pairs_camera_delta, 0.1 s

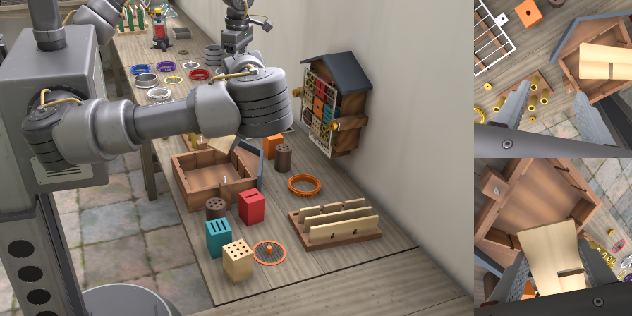R -39 -50 1182, -26 50 83, -89 -45 -1, 59. L 2 -258 1263, 0 84 54, -44 49 -75, 54. Base. Camera 1585, 0 -84 -54

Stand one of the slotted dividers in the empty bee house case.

R: position x=+2 y=-2 z=-1 rotation rx=+5.8 ry=+0.8 rz=+7.9 grip=-10 | L: position x=+8 y=+26 z=-39 rotation rx=-0.3 ry=+7.8 rz=+4.9 grip=-5 | base forward=+0 left=+0 turn_left=+0.0
